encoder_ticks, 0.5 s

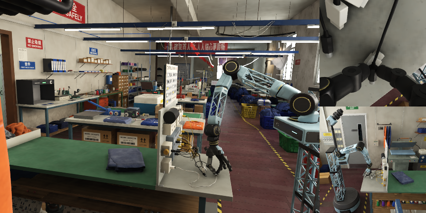R joints 38 63 30 117 119 -27 13, 541 -74 40, -14 12 -98, -89 -45 7, 8, tips 0 -16 174, 30 97 176, 0 15 176, -30 96 176. Torso joints 710. Base. Camera 876 1412 702, 4 -99 -15, -100 -5 3
2484,2768,2393,3384,3402,1741,2193,8,0,-16,174,30,97,176,0,15,176,-30,96,176,710,0,0,2048

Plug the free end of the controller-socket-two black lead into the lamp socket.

2481,2777,2386,3379,3394,1752,2199,0,0,-15,174,30,97,176,0,14,176,-30,96,176,710,0,0,2048
